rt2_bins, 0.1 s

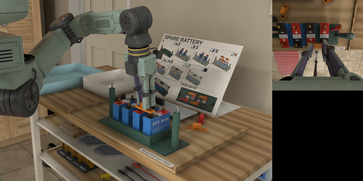R 553 -183 145, 17 0 -99, -3 -100 0, 27. Base. Camera -85 -820 471, 65 69 -31, 73 -68 2

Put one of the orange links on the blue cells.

0 128 128 124 128 128 128 223 128 128 128
